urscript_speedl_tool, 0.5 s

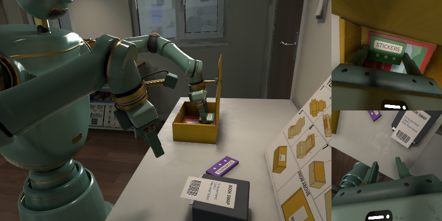R -45 260 453, 24 95 20, 42 8 -90, 46. L 146 397 912, 23 97 -7, -26 -1 -97, 87. Base. Camera 440, -2 37 93, 100 6 0

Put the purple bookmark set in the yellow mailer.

speedl(in_tool([0.000, 0.000, 0.000, 0.00, 0.00, 0.00]), a=5) # right
rq_move(149) # right
speedl(in_tool([0.003, 0.001, -0.012, 0.00, 0.00, 0.00]), a=5) # left
rq_move(30) # left
set_base([0.000, 0.000, 0.000])
